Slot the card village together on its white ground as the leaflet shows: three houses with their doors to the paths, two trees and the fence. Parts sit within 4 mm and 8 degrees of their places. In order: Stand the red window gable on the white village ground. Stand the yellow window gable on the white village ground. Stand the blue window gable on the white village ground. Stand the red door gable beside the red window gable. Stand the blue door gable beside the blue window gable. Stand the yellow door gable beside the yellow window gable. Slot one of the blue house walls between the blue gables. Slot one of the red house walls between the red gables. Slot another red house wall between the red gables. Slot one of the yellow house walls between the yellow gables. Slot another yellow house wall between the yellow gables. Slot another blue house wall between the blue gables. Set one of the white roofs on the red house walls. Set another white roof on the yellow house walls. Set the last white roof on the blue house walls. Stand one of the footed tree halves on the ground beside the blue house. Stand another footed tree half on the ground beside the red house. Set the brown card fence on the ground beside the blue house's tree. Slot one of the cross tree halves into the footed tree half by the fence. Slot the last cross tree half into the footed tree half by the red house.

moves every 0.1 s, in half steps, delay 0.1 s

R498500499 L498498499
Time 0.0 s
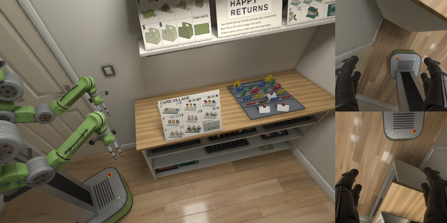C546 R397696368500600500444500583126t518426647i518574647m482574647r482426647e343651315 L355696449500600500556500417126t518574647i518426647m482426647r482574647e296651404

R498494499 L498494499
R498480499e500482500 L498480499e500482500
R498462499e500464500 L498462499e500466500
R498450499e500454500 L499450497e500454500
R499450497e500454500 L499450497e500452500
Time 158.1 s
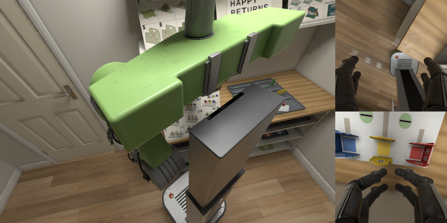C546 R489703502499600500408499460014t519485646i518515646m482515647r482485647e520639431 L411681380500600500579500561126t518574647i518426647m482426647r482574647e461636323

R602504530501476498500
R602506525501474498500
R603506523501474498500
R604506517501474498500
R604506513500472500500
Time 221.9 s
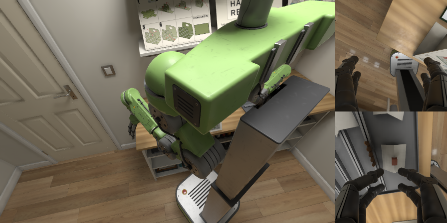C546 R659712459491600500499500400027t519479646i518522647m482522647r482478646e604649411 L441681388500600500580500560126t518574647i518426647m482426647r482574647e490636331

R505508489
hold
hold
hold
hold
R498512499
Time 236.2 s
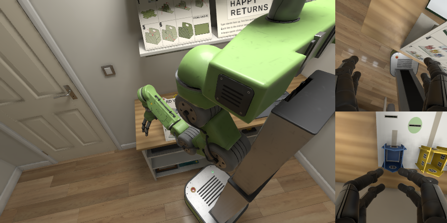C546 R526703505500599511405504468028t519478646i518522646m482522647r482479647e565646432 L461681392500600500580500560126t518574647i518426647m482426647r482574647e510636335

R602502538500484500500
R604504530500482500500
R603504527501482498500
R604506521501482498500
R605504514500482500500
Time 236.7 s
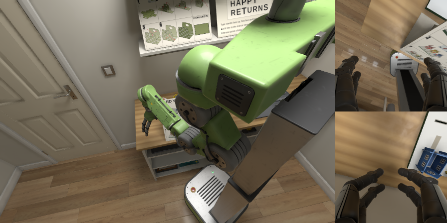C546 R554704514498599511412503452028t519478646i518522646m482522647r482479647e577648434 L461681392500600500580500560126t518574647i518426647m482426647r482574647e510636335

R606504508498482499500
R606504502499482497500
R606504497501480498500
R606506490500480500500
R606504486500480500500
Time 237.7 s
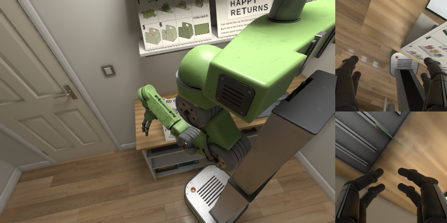C546 R611708509494600508435502424028t519478646i518522646m482522647r482479647e599651429 L461681392500600500580500560126t518574647i518426647m482426647r482574647e510636335

R599504458498482499500
R596504456499480497500
R595504454499480497500
R593504448498482499500
R592504446500482500500
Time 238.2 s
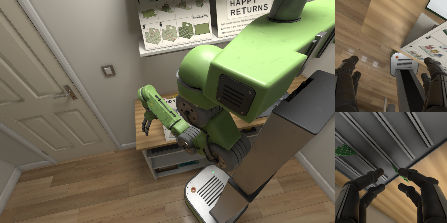C546 R637710498493600506450502413028t519478646i518522646m482522647r482479647e608651425 L461681392500600500580500560126t518574647i518426647m482426647r482574647e510636335

R592504446500482500500
R590504445498482499500
R589504444499482497500
R589504439499482497500
R589502439498484499500
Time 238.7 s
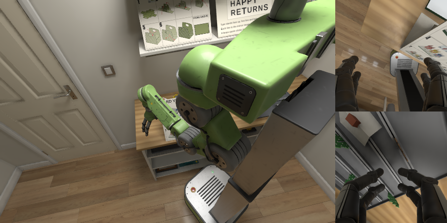C546 R662712483492600504466501406028t519478646i518522646m482522647r482479647e618650421 L461681392500600500580500560126t518574647i518426647m482426647r482574647e510636335

R587502438498484499500
R582504438498484499500
R576504442501486498500
R568502449501492498500
R555502456
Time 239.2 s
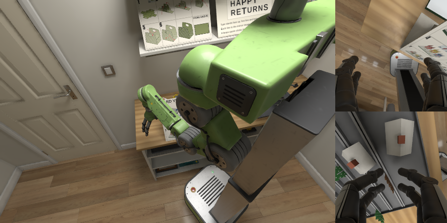C546 R685713467491600503479501402028t519478646i518522646m482522647r482479647e629647418 L461681392500600500580500560126t518574647i518426647m482426647r482574647e510636335

R544500466
R531500473
R523500480
R513498488
R503498495498498499500
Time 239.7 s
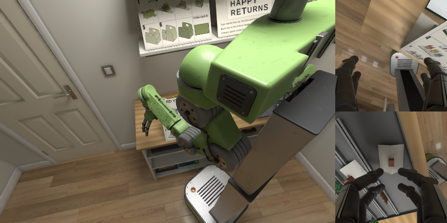C546 R695713460491600503479501402028t519478646i518522646m482522647r482479647e635644417 L461681392500600500580500560126t518574647i518426647m482426647r482574647e510636335

hold
R498498499500500500500
R500500500
R503512499
R505524498
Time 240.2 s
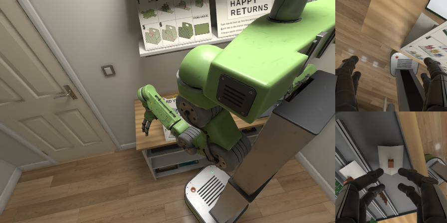C546 R695714460491600502480500402028t519478646i518522646m482522647r482479647e636644417 L461681392500600500580500560126t518574647i518426647m482426647r482574647e510636335

R505532498501502498500
R502536496t500503500i500498500m500497500r500503500
R499530497t500505500i500496500m500495500r500505500
R499518497m500495500r500505500 L499500497
R498508499t500505500i500496500m500495500r500505500
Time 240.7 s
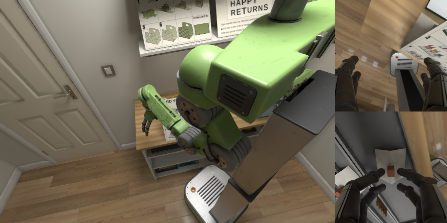C546 R696723460491600502479500402022t519482646i518519646m482519647r482482647e637644418 L461681392500600500580500560126t518574647i518426647m482426647r482574647e510636335

Rt500505500i500496500m500495500r500505500
R499498497t500505500i500496500m500495500r500505500
Rt500505500i500496500m500495500r500505500
Rt500502500i500499500m500495500r500505500
Rt500499500i500501500m500495500r500505500
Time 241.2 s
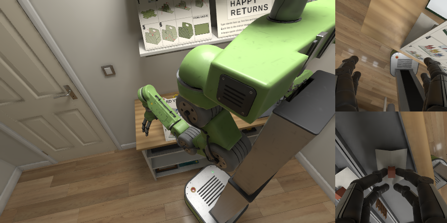C546 R696723460492600502479500402012t519488647i518515647m482511647r482489647e637644418 L461681392500600500580500560126t518574647i518426647m482426647r482574647e510636335

Rm500495500r500505500
Rt500501500i500499500r500503500
Rt500507497i500491497m500493496r500507496
Rt500513495i500484493m500486492r500514492
Rt500515494i500479491m500482490r500518490
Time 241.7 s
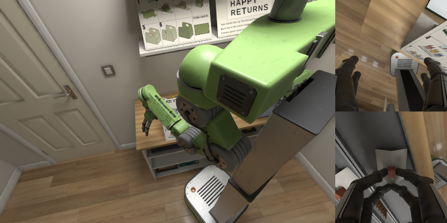C546 R696723460492600502479500402010t519489646i518515646m482506646r482494646e637644418 L461681392500600500580500560126t518574647i518426647m482426647r482574647e510636335

Rt500514494
hold
hold
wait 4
R499482497
R498464499
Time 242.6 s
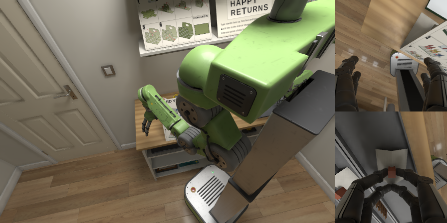C546 R696723460492600502479500402009t519490646i518514646m482505645r482495645e637644418 L461681392500600500580500560126t518574647i518426647m482426647r482574647e510636335

R496446500
R489436504
R471432521
R450438542
R432456555499506502500
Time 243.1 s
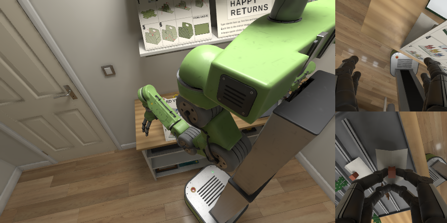C546 R692708463492600503479501402009t519490646i518514646m482505645r482495645e634644417 L461681391500600500580500560126t518574647i518426647m482426647r482574647e510636335

R421472563499512502500
R415484563499516502500
R413490562499516502500
R412494559501516503500
R411494556502518501500
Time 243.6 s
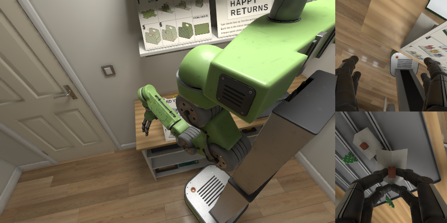C546 R670702480493600503467500405009t519490646i518514646m482505645r482495645e624646421 L461681392500600500580500560126t518574647i518426647m482426647r482574647e510636335

R410494551502518501500
R408492550502518501500
R405494546501518503500
R404494544499516502500
R405492542500516500500
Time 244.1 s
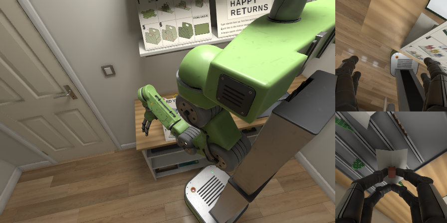C546 R645701495493600504452500412009t519490646i518514646m482505645r482495645e613649425 L461681392500600500580500560126t518574647i518426647m482426647r482574647e510636335

R404492539502518501500
R402492534502518501500
R401492529502518501500
R398492525502518501500
R397492522501520503500
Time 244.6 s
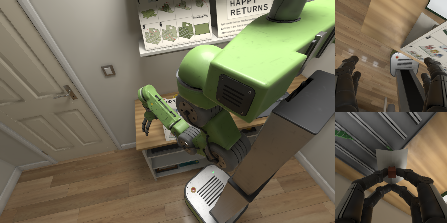C546 R618699505494600506438501422009t519490646i518514646m482505645r482495645e604650428 L461681392500600500580500560126t518574647i518426647m482426647r482574647e510636335

R398492520499520502500
R397492518500518500500
R395494512502518501500
R394492510501518503500
R394492505501518503500
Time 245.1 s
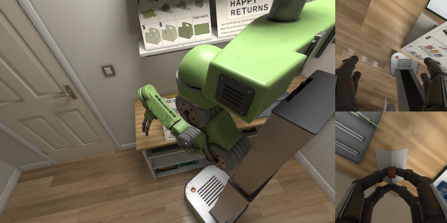C546 R590698510496600507425501434008t519490646i518514646m482505645r482495645e594650430 L461681392500600500580500560126t518574647i518426647m482426647r482574647e510636335

R394492501502518501500
R396492497500518500500
R395492495499518502500
R395494490501518503500
R396492488502518501500
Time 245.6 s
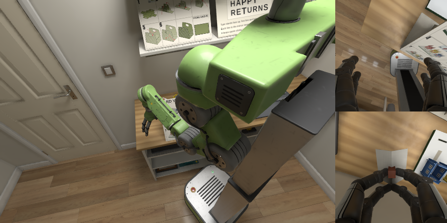C546 R561696511497600507414501448008t519490646i518514646m482505645r482495645e583648433 L461681392500600500580500560126t518574647i518426647m482426647r482574647e510636335

R396492484500518500500
R396492479499518502500
R397492478501516503500
R399494474501516503500
R398492471501516503500
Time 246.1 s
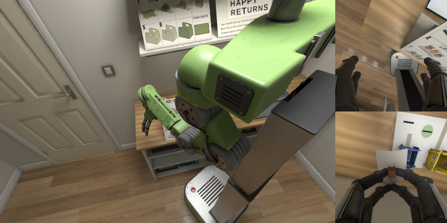C546 R533695506498600508407501463008t519490646i518514646m482505645r482495645e571645434 L461681392500600500580500560126t518574647i518426647m482426647r482574647e510636335

R399492469500516500500
R402492469500516500500
R407496467501512503500
R416500467501506503500
R428508469
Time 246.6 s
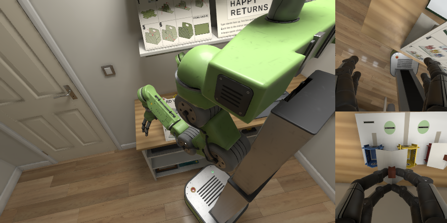C546 R506694498499600508403501476008t519490646i518514646m482505645r482495645e557640434 L461681392500600500580500560126t518574647i518426647m482426647r482574647e510636334

R449518477
R468528484
R487528491
R497520496
R503508499
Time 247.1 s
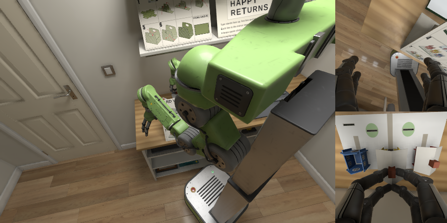C546 R495700494499600508403501476008t519490646i518514646m482505645r482495645e550637433 L461681392500600500580500560126t518574647i518426647m482426647r482574647e510636334

hold
R503500499
hold
hold
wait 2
R505498498
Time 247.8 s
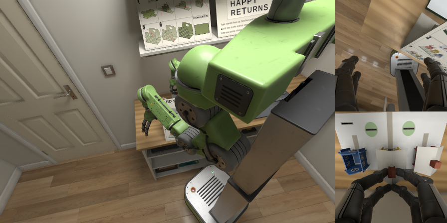C546 R495701494498600508403500476008t519490646i518514646m482505645r482495645e550637433 L461681392500600500580500560126t518574647i518426647m482426647r482574647e510636334

hold
R504498500
hold
hold
hold
R503504499501500498500
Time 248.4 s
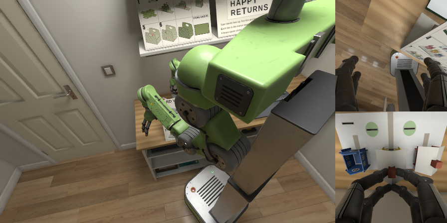C546 R496701494498600508403500476008t519490646i518514646m482505645r482495645e550637433 L461681392500600500580500560126t518574647i518426647m482426647r482574647e510636334

R503512499
R504516497
R504518497
R503516499
R501512498
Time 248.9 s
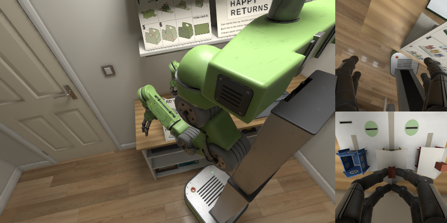C546 R496705494499600509403502476009t519490646i518514646m482505645r482495645e550637433 L461681392500600500580500560126t518574647i518426647m482426647r482574647e510636334

R502508496
R501506498
hold
hold
hold
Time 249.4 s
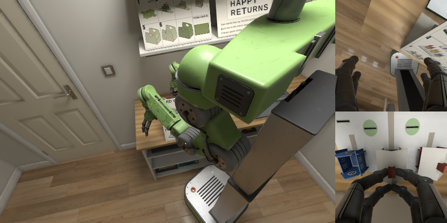C546 R496707494499600509403501476008t519490646i518514646m482505645r482495645e550637434 L461681391500600500580500560126t518574647i518426647m482426647r482574647e510636334

Rt500510496i500485494m500487494r500513494
Rt500503498i500495498m500496498r500505498
Rt500499500i500501500m500501500r500499500
Rt500499500i500501500m500501500r500499500
Rt500499500i500502500m500501500r500498500
Rt500498500i500502500m500502500r500498500
Rt500494500i500506500m500507500r500493500
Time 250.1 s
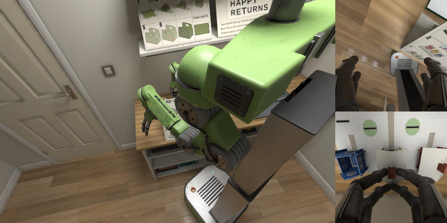C546 R496707494499600509403501476013t519487647i518516646m482508646r482493646e550637434 L461681392500600500580500560126t518574647i518426647m482426647r482574647e510636334

Rt500491500i500509500m500513500r500487500
Ri500506501m500512501
Ri500502501r500492501
Ri500498500
hold
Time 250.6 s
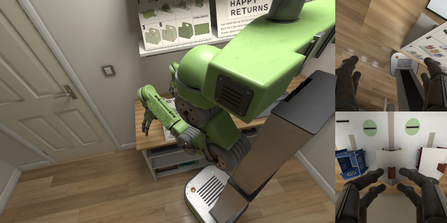C546 R496707494499600509403501476030t519478647i518524647m482520646r482480646e550637434 L461681391500600500580500560126t518574647i518426647m482426647r482574647e510636334

Rr500499500
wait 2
R504484497
R505466498
R514456498
R529456496
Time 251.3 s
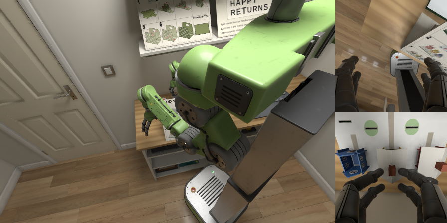C546 R496704494499600509403501476028t519478647i518522647m482521647r482478647e551638433 L461681392500600500580500560126t518574647i518426647m482426647r482574647e510636334

R543470495
R552486495
R547498496
R534500499
R519500498
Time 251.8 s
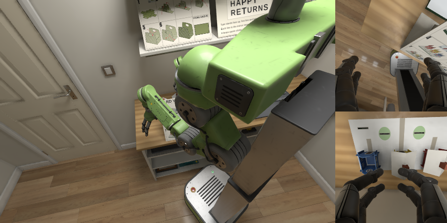C546 R506698494499600509403501476028t519478647i518522647m482521647r482478647e558643430 L461681391500600500580500560126t518574647i518426647m482426647r482574647e510636334

hold
R501498498
hold
B499499500
B496492500
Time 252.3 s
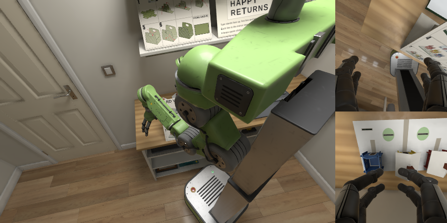C546 R508698494499600509403501476028t519478647i518522647m482521647r482478647e559644429 L461681392500600500580500560126t518574647i518426647m482426647r482574647e510636334

B489479500
B482466500
B477456500
B475452500
B476454500
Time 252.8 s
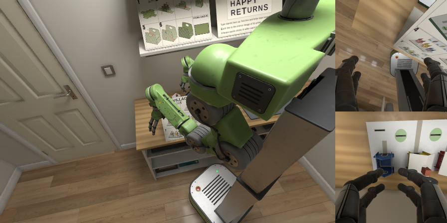C546 R522698496500600509403502476028t519478647i518522647m482521647r482478647e574644432 L474682394500600500580500560126t518574647i518426647m482426647r482574647e525636336

B480462500
B487474500
B494488500
hold
hold
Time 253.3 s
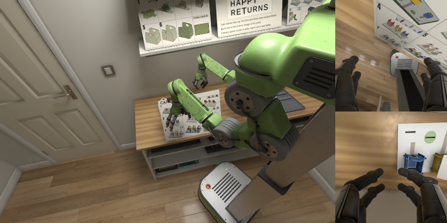C546 R544698499498600509403501476028t519478647i518522647m482521647r482478647e593644435 L497681397499600500580501560126t518574647i518426647m482426647r482574647e544636340

hold
hold
hold
hold
hold
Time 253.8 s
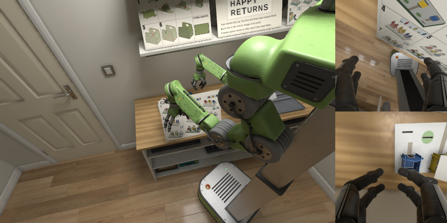C546 R542698499499600509403501476028t519478647i518522647m482521647r482478647e593644435 L494681397500600500580500560126t518574647i518426647m482426647r482574647e544636340

hold
hold
R513500502
R535502506
R555504510500492500500
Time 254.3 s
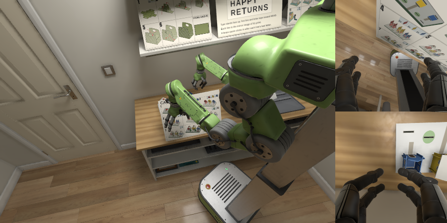C546 R543698500499600509403502476028t519478647i518522647m482521647r482478647e593644435 L494682397500600500580500560126t518574647i518426647m482426647r482574647e544636340

R571504515500484500500
R583506517500476500500
R594510518500468500500
R598510518500464500500
R599510516500464500500
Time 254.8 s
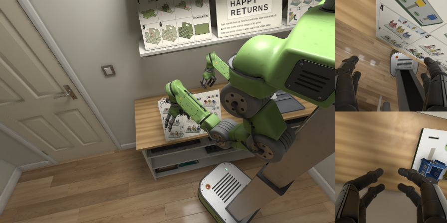C546 R563700504497600509409501459028t519478647i518522647m482521647r482478647e604649433 L495681397500600500580500560126t518574647i518426647m482426647r482574647e544636340

R599510512498464499500
R601510508499464497500
R602510506501464498500
R600510505500464500500
R599508503500464500500
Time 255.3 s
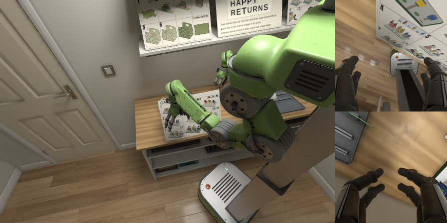C546 R590703507494600507428501431028t519478647i518522647m482521647r482478647e616652430 L495681397500600500580500560126t518574647i518426647m482426647r482574647e544636340

R600508501501464498500
R599508498501464498500
R599510494501464498500
R598510491501464498500
R599510489501464498500
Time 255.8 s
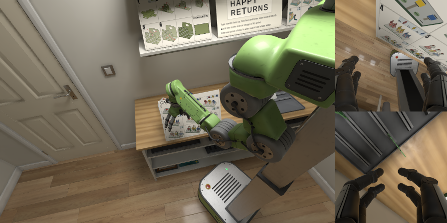C546 R617706508492600505455500411028t519478647i518522647m482521647r482478647e625653428 L495681397500600500580500560126t518574647i518426647m482426647r482574647e544636340

R598508487500464500500
R598508484498464499500
R598508482499464497500
R597508481501464498500
R597508477501464498500
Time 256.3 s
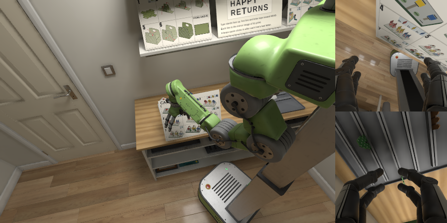C546 R644708504491600501487500401028t519478647i518522647m482521647r482478647e634652428 L495681397500600500580500560126t518574647i518426647m482426647r482574647e544636340

R598508475501464498500
R597508472501464498500
R594508469500464500500
R587508470500468500500
R578506474501474498500
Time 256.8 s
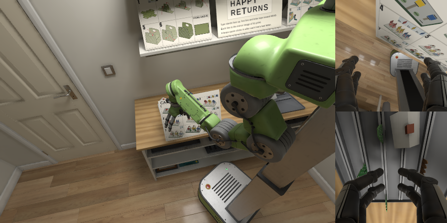C546 R670711498490600498521501402028t519478647i518522647m482521647r482478647e643650429 L495681397500600500580500560126t518574647i518426647m482426647r482574647e544636340

R564506476499486497500
R551502479
R537502480
R525500486501500498500
R513498491
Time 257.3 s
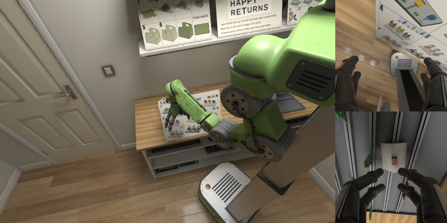C546 R687713492491600497533500405028t519478647i518522647m482521647r482478647e649648429 L495681397500600500580500560126t518574647i518426647m482426647r482574647e544636340

R504498496
hold
hold
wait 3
R497498496
hold
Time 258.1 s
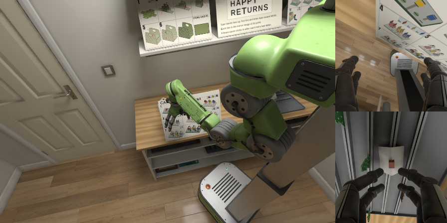C546 R688713491492600497533500406028t519478647i518522647m482521647r482478647e650648429 L495681397500600500580500560126t518574647i518426647m482426647r482574647e544636340

hold
hold
R504510497
R505524498
R504534497
